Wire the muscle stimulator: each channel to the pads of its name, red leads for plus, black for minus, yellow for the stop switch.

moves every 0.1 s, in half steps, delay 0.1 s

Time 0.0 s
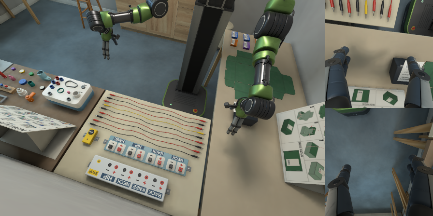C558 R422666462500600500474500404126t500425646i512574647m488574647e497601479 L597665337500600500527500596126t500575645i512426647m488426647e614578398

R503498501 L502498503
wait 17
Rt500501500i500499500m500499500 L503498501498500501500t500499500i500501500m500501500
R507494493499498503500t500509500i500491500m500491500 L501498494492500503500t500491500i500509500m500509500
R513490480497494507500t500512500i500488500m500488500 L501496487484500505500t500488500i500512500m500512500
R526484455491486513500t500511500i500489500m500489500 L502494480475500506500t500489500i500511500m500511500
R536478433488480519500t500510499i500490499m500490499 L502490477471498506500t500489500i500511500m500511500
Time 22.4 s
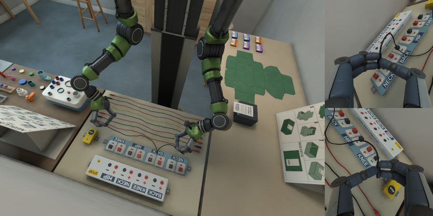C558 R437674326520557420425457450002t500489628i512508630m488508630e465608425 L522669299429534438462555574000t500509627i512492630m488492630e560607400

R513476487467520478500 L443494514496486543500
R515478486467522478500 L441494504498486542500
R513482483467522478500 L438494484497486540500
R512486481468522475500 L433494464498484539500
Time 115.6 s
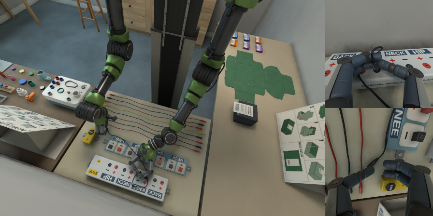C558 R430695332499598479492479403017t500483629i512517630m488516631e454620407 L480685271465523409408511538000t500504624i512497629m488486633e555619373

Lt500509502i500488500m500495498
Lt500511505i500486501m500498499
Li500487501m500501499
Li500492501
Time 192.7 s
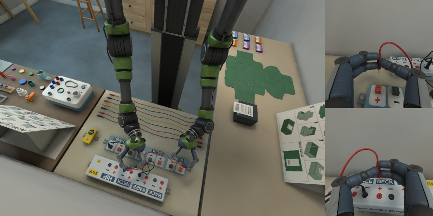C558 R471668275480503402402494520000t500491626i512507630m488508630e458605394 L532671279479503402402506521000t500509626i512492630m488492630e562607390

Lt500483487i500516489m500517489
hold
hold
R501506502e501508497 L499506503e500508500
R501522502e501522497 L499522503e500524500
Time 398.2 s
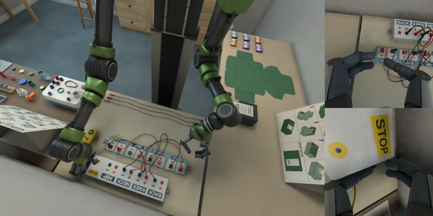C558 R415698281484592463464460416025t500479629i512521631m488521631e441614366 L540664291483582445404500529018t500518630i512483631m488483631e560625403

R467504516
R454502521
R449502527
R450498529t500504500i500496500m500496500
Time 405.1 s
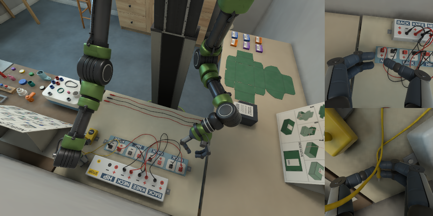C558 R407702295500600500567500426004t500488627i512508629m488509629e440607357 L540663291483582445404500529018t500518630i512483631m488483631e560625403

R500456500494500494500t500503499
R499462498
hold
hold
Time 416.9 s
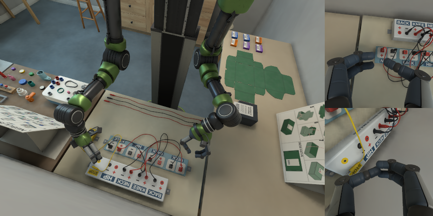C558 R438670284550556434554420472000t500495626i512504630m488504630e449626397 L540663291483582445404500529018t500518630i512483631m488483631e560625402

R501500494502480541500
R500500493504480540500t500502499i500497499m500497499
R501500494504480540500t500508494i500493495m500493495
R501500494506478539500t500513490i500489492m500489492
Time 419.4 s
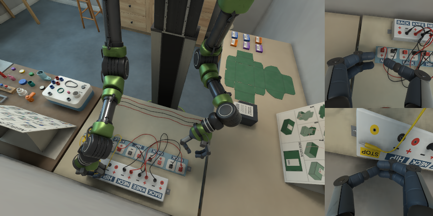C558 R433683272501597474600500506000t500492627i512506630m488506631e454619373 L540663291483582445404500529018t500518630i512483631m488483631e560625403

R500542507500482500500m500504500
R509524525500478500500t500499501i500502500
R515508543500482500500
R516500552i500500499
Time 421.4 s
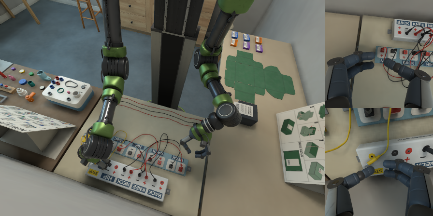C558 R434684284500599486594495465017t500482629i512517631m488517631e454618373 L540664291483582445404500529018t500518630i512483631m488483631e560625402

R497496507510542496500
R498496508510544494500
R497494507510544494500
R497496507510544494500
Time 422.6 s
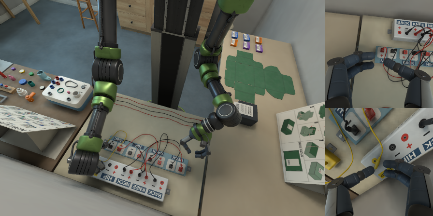C558 R433683286503600498563497422017t500482629i512517631m488517631e451610358 L540663291483582445404500529018t500518630i512483631m488483631e560625403

R500522504505522504500t500497500i500503500m500503500
R500524504505522504500
R499526503
R500530504
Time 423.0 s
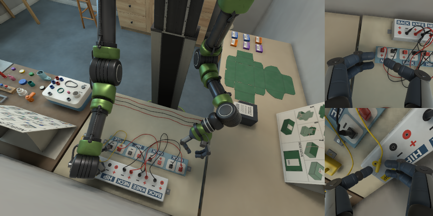C558 R433687287500600500553500415024t500479629i512520631m488520631e450607355 L540664291483582445404500529018t500518630i512483631m488483631e560625403

R496522509500502500500
R492510517
R488502522
R489498521t500503500i500497500m500497500
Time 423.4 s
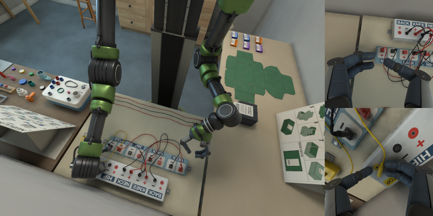C558 R433691288500600500552500414024t500479629i512520631m488520631e450606354 L540664291483582445404500529018t500518630i512483631m488483631e560625403

R497498507t500502499i500498499m500498499
R506500491t500503500i500497500m500497500
R509508487t500502499m500498499
R506514491t500501500m500499500
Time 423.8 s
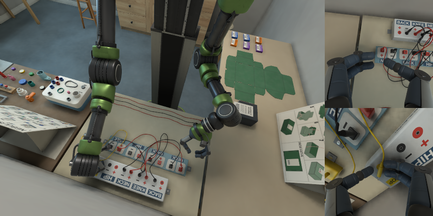C558 R432691289500600500552500414019t500481629i512518630m488518631e450607355 L540663291483582445404500529018t500518630i512483631m488483631e560625403

R502516499t500501500i500499500m500498500
R501516502t500503500i500498499m500497499
Rt500504499i500497499m500497499
hold
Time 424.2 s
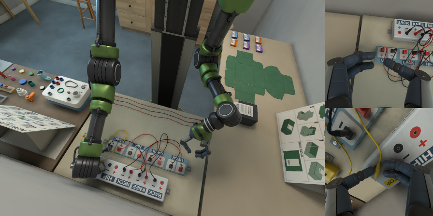C558 R433692288500600500552500414015t500483627i512516630m488516630e450605352 L541663291483582445404499529018t500518630i512483631m488483631e560625403

R501512502m500498500
R500506504t500502501
R500502504
R500500504
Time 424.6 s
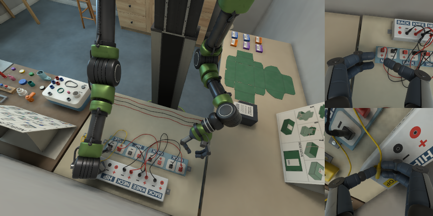C558 R433692287500600500552500414009t500487626i512513628m488512628e450605352 L541664291483582445404499529018t500518630i512483631m488483631e560625402

R500498504t500501501i500498501m500499501
R500498504i500498500m500498500
R500496504t500501500
R500496504t500502500i500498500m500498500
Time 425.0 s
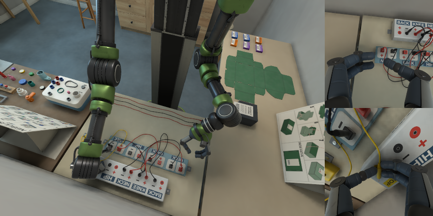C558 R433692287500600500552500414006t500488627i512512629m488512629e450605353 L540664291483582445404500529018t500518630i512483631m488483631e560625402

R500490504i500498500m500498500
R500484504
R499472503496500498500t500502499i500497499m500498499
R498458504490500495500t500503499m500497499
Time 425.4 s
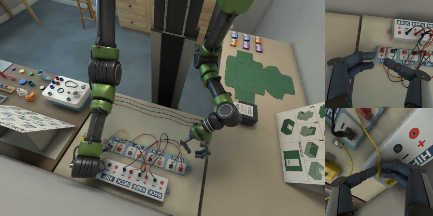C558 R433690288500600500552500414005t500489627i512511629m488511629e450606354 L540663291483582445404500529018t500518630i512483631m488483631e560625403

R498456504487500491500
R499470506
hold
hold
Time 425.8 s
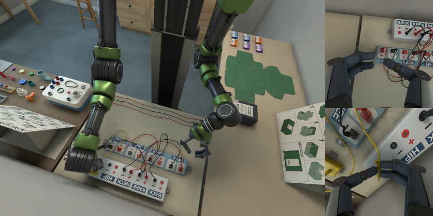C558 R433684288504600494552493415004t500489627i512510629m488510629e449611360 L540663291483582445404500529018t500518630i512483631m488483631e560625403

Rt500501500i500499500m500499500
hold
hold
Rt500502499i500498499m500498499
R498498504t500503499i500497499
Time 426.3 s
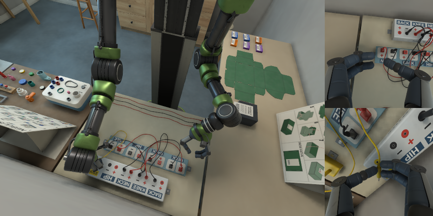C558 R433684288504600495552493415004t500489628i512511630m488510630e449611360 L540664291483582445404500529018t500518630i512483631m488483631e560625403

Rm500497499
hold
Rt500503499
Ri500497499
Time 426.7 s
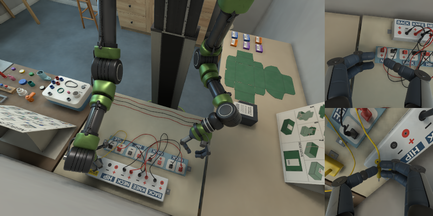C558 R432684288504600495552493415003t500490628i512510630m488510630e449611360 L540663291483582445404500529018t500518630i512483631m488483631e560625403

hold
R501498502498500501500m500496498
R502496503494500499500t500504498i500497499
R505494504488500496500i500497499m500497499
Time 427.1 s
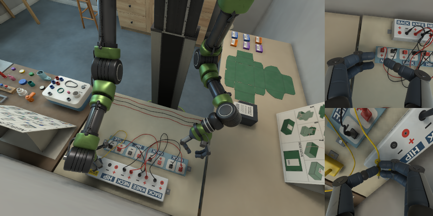C558 R432684288504600494552493415000t500491627i512508629m488508629e449611361 L540664291483582445404500529018t500518630i512483631m488483631e560625403

R506488506479502489500t500503498i500497499m500497499
R508482509470502486500t500501503i500497502m500498502
R511478510464502480500t500498502i500501501m500501501
R513474513460502478500t500507496i500494497m500495497
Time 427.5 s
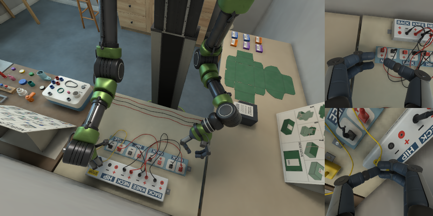C558 R433682288508598484550482415000t500494626i512505629m488505628e449615368 L540664291483582445404500529018t500518630i512483631m488483631e560625403

R514472510464504476500t500516487i500487491m500487492
R510480508475502483500t500518485i500485490m500485491
R505488504t500513491i500489494m500489494
Rt500508496i500492497m500492497
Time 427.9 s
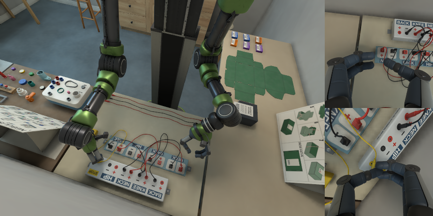C558 R436678289520591464545459421000t500500623i512501627m488501627e449621380 L540663291483582445404500529018t500518630i512483631m488483631e560625403

Rt500503499i500496499m500496499
Rt500500501i500499500m500499500
Rt500496503i500502502m500502502
Rt500495503i500503502m500503502
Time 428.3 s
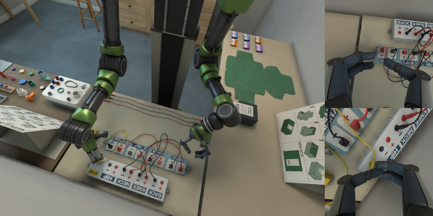C558 R436678289521590462545457422000t500498626i512502629m488502629e449622381 L540664291483582445404500529018t500518630i512483631m488483631e560625402

Rt500496502
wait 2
R499504498507506503500
R497510495513512506500t500496501i500504500m500504500
R495516492522518510500t500490502i500510501m500510501
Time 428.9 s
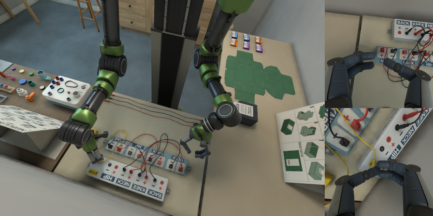C558 R436678289520591464544459420000t500495627i512504631m488504630e449622381 L540663291483582445404500529018t500518630i512483631m488483631e560625402

R494518490525522510500t500486502i500514501m500514501
R492520491528524511500
R493520493528524511500i500507500m500507500
R493520493526522512500
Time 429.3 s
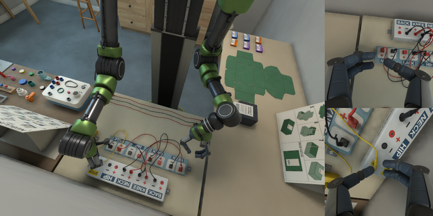C558 R434682288510597476535474410019t500481630i512517632m488517631e449618372 L540664291483582445404500529018t500518630i512483631m488483631e560625402

R495518492522518510500i500501499
R497512495516512507500t500501500i500500499m500500499
Rt500501500
R498500501
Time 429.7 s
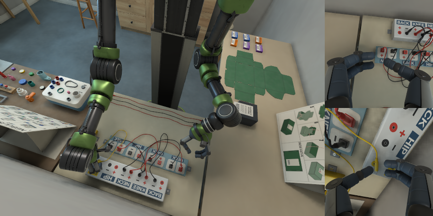C558 R433685287504599487527487405021t500480630i512519631m488519631e448611361 L540664291483582445404500529018t500518630i512483631m488483631e560625403

hold
hold
hold
hold
R500512504503500501500
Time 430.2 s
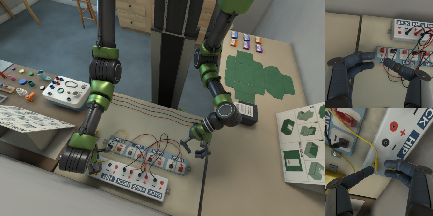C558 R433685286503599488526488404020t500481630i512518630m488518630e448611360 L540663291483582445404500529018t500518630i512483631m488483631e560625403

R500526507507500503500
R500534507510500505500
R500530504510502508500t500503500i500497500m500497500
R500518504507502507500t500503499i500498500m500498500
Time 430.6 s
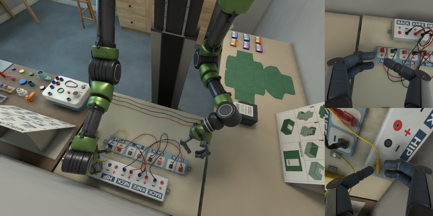C558 R433688287502600491526490404020t500481630i512518630m488518630e448609358 L540664291483582445404500529018t500518630i512483631m488483631e560625403

R500506504504504507500t500502500i500497500m500497500
R499502513503504505500t500503498i500498499m500498499
R497500518501506502500t500506497i500495498m500495498
R495500522498506501500t500508495i500494497m500494497
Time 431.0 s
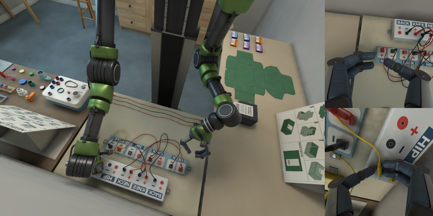C558 R433691288498600495525496403014t500484629i512516630m488516630e448607355 L540664291483582445404500529018t500518630i512483631m488483631e560625403

R495498522494506501500t500498502i500500501m500500501
R497500521485506502500
R497502521478506502500
R497502521472508501500
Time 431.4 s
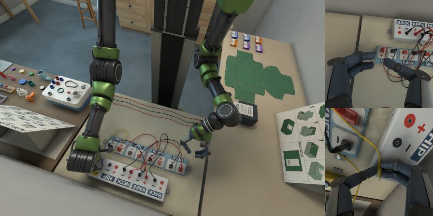C558 R432691291497600494522495403007t500488627i512512629m488512629e449611361 L540664291483582445404500529018t500518630i512483631m488483631e560625403

R496504519468506499500t500497502
R496506517467504497500t500496502
R497504514469502496500t500502501i500496500m500496500
R498502508479502497500t500505500i500495500m500495500
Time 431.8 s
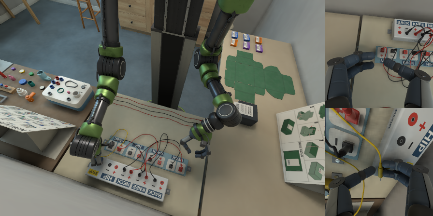C558 R432691293496597478518479404013t500485629i512515630m488515630e450619374 L540664291483582445404499529018t500518630i512483631m488483631e560625403

R500500504
R502500499t500505500i500495500m500495500
Rt500501500i500499500m500499500
R502500499t500505497i500496498m500496498
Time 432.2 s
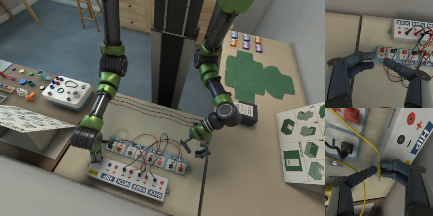C558 R431692294497594467517468407006t500488630i512511630m488511631e450621380 L540663291483582445404500529018t500518630i512483631m488483631e560625402

R502498499t500510494i500493497m500493496
R500492500t500512492i500491496m500491495
R501480502
R501466502
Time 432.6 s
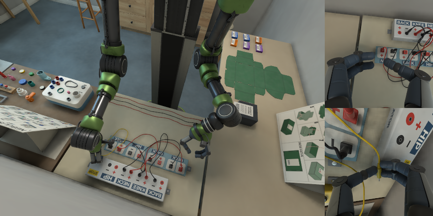C558 R431691294497594467517468407003t500490629i512510630m488510631e450621380 L540664291483582445404500529018t500518630i512483631m488483631e560625402

R501456502
R501466502
R501480502
hold
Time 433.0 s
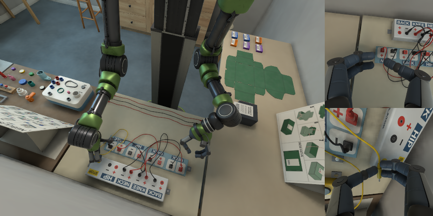C558 R432685294497594467517468407003t500490629i512510630m488510631e450622381 L540663291483582445404500529018t500518630i512483631m488483631e560625402

hold
hold
hold
R502494499495500496500
R503486498490500492500
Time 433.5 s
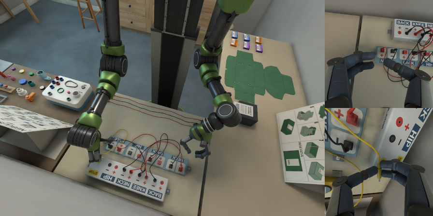C558 R432685294497594467517468407003t500490629i512510630m488510631e450622381 L540664291483582445404500529018t500518630i512483631m488483631e560625402

R508476497482502486500
R510468496475504478500
R513464494470506471500
R513464494470506467500
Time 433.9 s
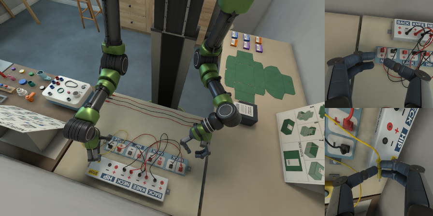C558 R433681292505590457512456411003t500490629i512510630m488510631e450623385 L540664291483582445404500529018t500518630i512483631m488483631e560625402

R512470493473506465500
R510480494477508463500
R508486495478508462500
R508488495478510462500
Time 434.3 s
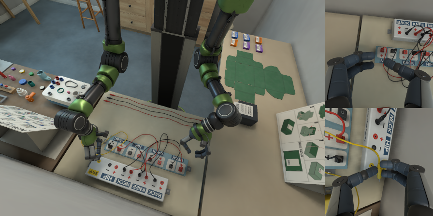C558 R435676291519581444500443418003t500490628i512510630m488510631e449624390 L540663291483582445404500529018t500518630i512483631m488483631e560625402

R507488496478510462500
R508486495480510461500
R508488495482512460500
R508490495482512460500
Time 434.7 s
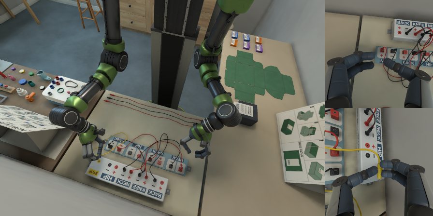C558 R437674289532567433481435426003t500490628i512510630m488510631e448625394 L540663291483582445404500529018t500518630i512483631m488483631e560625402

R507490496482514460500
R507490496482514460500
R502492496483516458500
R499496498484516460500
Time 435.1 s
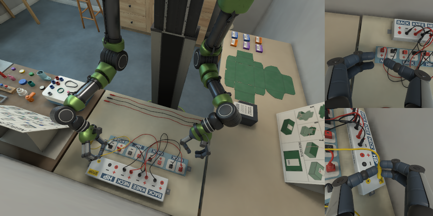C558 R439672288542548423457436437003t500490628i512510630m488510631e447626396 L540664291483582445404500529018t500518630i512483631m488483631e560625402

R496498500487518461500
R494502501488520462500
R491504501490520461500
R489506502490520461500
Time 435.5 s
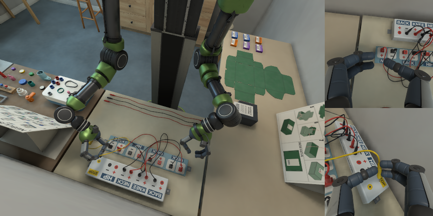C558 R438671287542532415436444448003t500490628i512510630m488510631e446626398 L540663291483582445404500529018t500518630i512483631m488483631e560625402

R489504502490520461500
R490504504491522463500
R490504504491522463500
R490506504494524464500
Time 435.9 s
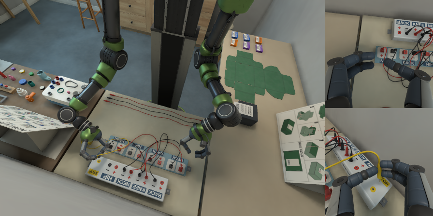C558 R436672287537518409419458459003t500490628i512510630m488510631e446626399 L540663291483582445404500529018t500518630i512483631m488483631e560625402

R489508502494524464500
R491514501496522463500
R492524498499522465500
R491532496503520467500
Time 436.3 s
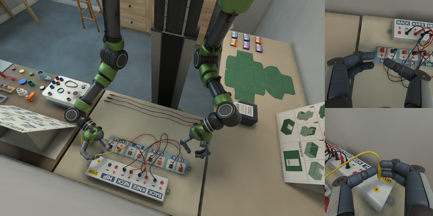C558 R434674287526508404407476472003t500490628i512510630m488510631e446626399 L540663291483582445404500529018t500518630i512483631m488483631e560625402

R493534497506514475500
R497528499504508483500
R498516501504504491500
hold
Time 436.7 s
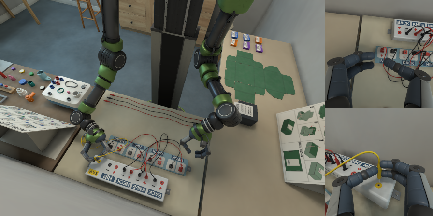C558 R433679286520507402403490480003t500490628i512510630m488510631e444625397 L540664291483582445404500529018t500518630i512483631m488483631e560625402

hold
R501500502
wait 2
R501498502
hold
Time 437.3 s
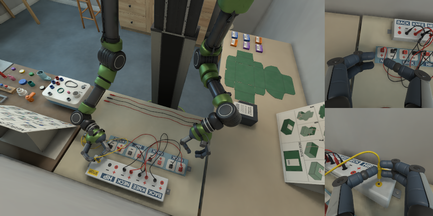C558 R432680286519507402402491480003t500490628i512510630m488510631e444625396 L540664291483582445404500529018t500518630i512483631m488483631e560625402

R500500504
R501502509499500498500
R501506509
R502508503
R502510496
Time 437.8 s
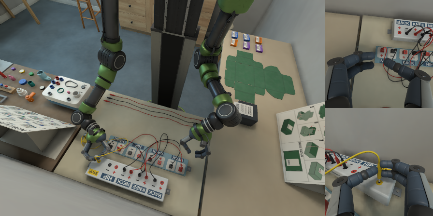C558 R433681287519507402402492480003t500490628i512510630m488510631e444625396 L540663291483582445404500529018t500518630i512483631m488483631e560625402

R503510493
R502510496
R502508499
R501506502
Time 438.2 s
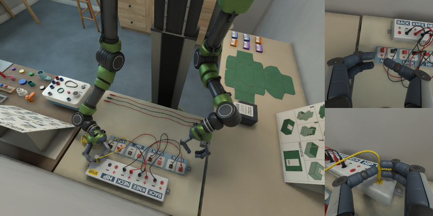C558 R433683286519507402402492480003t500490628i512510631m488510631e443625394 L540664291483582445404500529018t500518630i512483631m488483631e560625402

R500508504
hold
hold
hold
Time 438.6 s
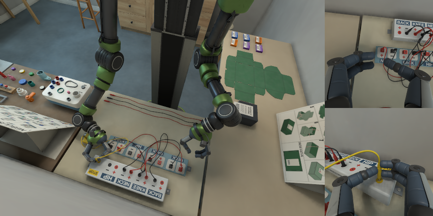C558 R433683286519506402402492480003t500490628i512510631m488510631e442624393 L540663291483582445404500529018t500518630i512483631m488483631e560625402

R500504504496500498500
R499504506493500497500
R500504507
hold
R500502504
